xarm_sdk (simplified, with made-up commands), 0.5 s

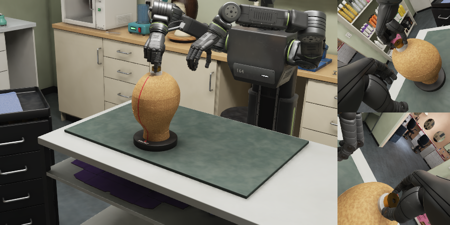R 671 -102 1152, 2 -3 -100, 90 43 1, 16, tips 14 22 105, 12 64 106, 5 38 58, -9 35 52, -18 34 47. L 594 18 1164, 0 0 -100, -87 50 0, 45, tips 13 -10 104, 18 -68 105, 3 -68 106, -11 -69 102, -23 -70 91. Base. Camera 1912 843 1591, -76 -54 -36, -59 81 2
right.set_servo_cartesian([671.2, -102.2, 1152.0, 179.6, 1.9, 115.3])
right.set_gripper_position(174)
right.move_thumb(14.2, 22.0, 104.8)
right.move_index(12.0, 64.4, 105.5)
right.move_middle(5.2, 37.7, 58.4)
right.move_ring(-8.6, 34.9, 51.8)
right.move_little(-18.5, 33.8, 46.5)
left.set_servo_cartesian([594.1, 17.9, 1163.6, 179.8, -0.3, -119.7])
left.set_gripper_position(477)
left.move_thumb(12.7, -10.5, 104.3)
left.move_index(18.0, -68.3, 105.0)
left.move_middle(3.2, -68.2, 105.5)
left.move_ring(-10.7, -68.6, 102.3)
left.move_little(-23.1, -70.5, 91.4)
base.move(0.0, 0.0, 0.0)

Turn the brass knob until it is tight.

right.set_servo_cartesian([671.0, -102.2, 1152.3, 179.6, 1.9, 115.2])
right.set_gripper_position(80)
right.move_thumb(-5.0, 29.1, 104.0)
right.move_index(29.7, 57.9, 105.6)
right.move_middle(5.2, 37.6, 58.4)
right.move_ring(-8.6, 34.9, 52.0)
right.move_little(-17.9, 33.8, 45.7)
left.set_servo_cartesian([594.0, 17.8, 1163.7, 179.8, -0.3, -119.7])
left.set_gripper_position(475)
left.move_thumb(12.8, -10.2, 104.1)
left.move_index(17.9, -69.0, 104.9)
left.move_middle(3.1, -68.7, 105.4)
left.move_ring(-10.5, -68.4, 102.3)
left.move_little(-23.1, -70.6, 91.4)
base.move(0.0, -0.1, 0.0)
